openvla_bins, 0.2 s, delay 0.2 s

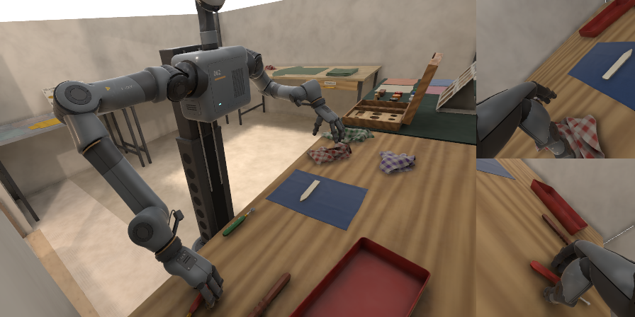R -84 330 601, 11 87 47, 88 13 -45, 42, tips 17 18 123, 26 76 125, 6 76 124, -15 77 121. L 393 -100 1062, 10 88 46, -61 -31 72, 96, tips 17 13 122, 29 -106 123, 6 -107 125, -18 -107 121. Base. Camera 1379, -11 -88 -47

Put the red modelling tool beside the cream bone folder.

128 128 128 128 128 128 52 128 129 128 128 125 128 128 125 128 128 125 128 128 128 128 128 128 128 255 128 128 128 128 128 128 128 128 128 128 128 128 128 128 128
